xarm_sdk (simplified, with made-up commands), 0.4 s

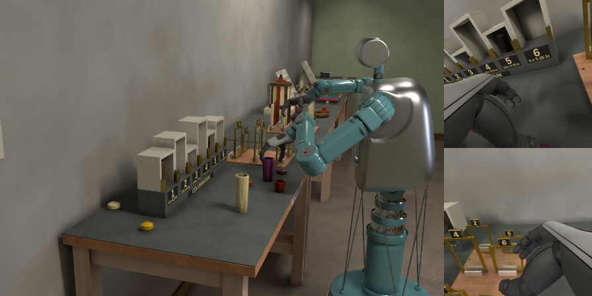R 500 -262 202, 19 68 -71, 96 -28 0, 50, tips 15 14 124, 21 79 126, 4 79 125. L 507 98 62, 22 -18 -96, -83 -56 -8, 66, tips 15 -6 124, 21 -87 125, 4 -88 125. Base. Camera 94 2041 612, 30 -92 -25, -95 -32 1
right.set_servo_cartesian([500.4, -262.3, 202.4, -179.6, -45.0, 73.6])
right.set_gripper_position(440)
right.move_thumb(15.1, 14.4, 124.0)
right.move_index(21.4, 79.1, 125.5)
right.move_middle(4.2, 79.2, 125.1)
left.set_servo_cartesian([507.4, 98.3, 61.8, -175.0, -15.9, -57.3])
left.set_gripper_position(586)
left.move_thumb(14.5, -6.1, 124.2)
left.move_index(20.9, -86.9, 125.3)
left.move_middle(4.1, -87.6, 125.3)
base.move(0.0, 0.0, 0.0)

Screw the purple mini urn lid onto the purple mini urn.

right.set_servo_cartesian([500.4, -262.4, 202.3, -179.7, -45.0, 73.6])
right.move_thumb(15.0, 14.6, 124.0)
right.move_index(21.4, 79.6, 125.2)
right.move_middle(4.3, 78.6, 125.2)
left.set_servo_cartesian([474.5, 76.6, 50.7, -178.4, -3.6, -67.1])
left.set_gripper_position(588)
left.move_thumb(14.6, -6.0, 124.2)
left.move_index(20.8, -87.1, 125.3)
left.move_middle(4.0, -88.1, 125.0)
base.move(0.1, 0.3, 0.0)
